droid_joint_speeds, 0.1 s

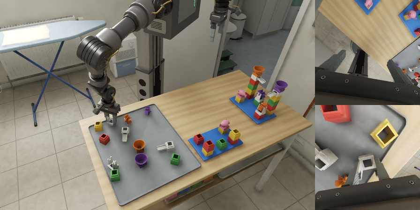R joints 14 86 -126 110 24 -23 -17, -19 -543 38, -1 0 -100, -98 -18 1, 38. L joints 122 -4 -97 126 -63 20 -137, 317 -12 411, 0 0 -100, 0 -100 0, 110. Torso joints 918. Base. Camera 656 -1144 953, -39 62 -68, 85 53 1

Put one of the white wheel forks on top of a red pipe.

[0.33, 0.48, 0.36, 0.49, -0.75, -0.10, -0.16, 0.74, 0.00, 0.00, -0.01, -0.01, 0.00, 0.00, -0.02, 0.00, 0.000, 0.000, 0.000, 0.00]
